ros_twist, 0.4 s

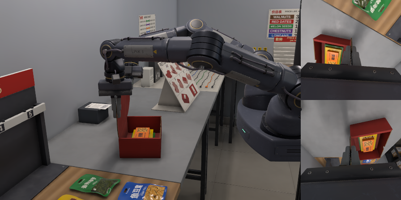R 649 -166 178, 5 46 -88, -99 11 0, 2. L 645 162 193, 0 1 -100, 99 14 0, 2. Base. Camera 455 1141 545, 7 -95 -29, -100 -7 -2

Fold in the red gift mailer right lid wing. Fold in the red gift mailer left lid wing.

right_twist: {linear: {x: -0.089, y: 0.032, z: -0.007}, angular: {x: 0.04, y: -0.15, z: -1.28}}
right_gripper: {position: 0.004}
left_twist: {linear: {x: -0.074, y: -0.028, z: -0.004}, angular: {x: -0.05, y: -0.15, z: 1.27}}
left_gripper: {position: 0.004}
cmd_vel: {linear: {x: 0.000, y: 0.000}, angular: {z: 0.000}}
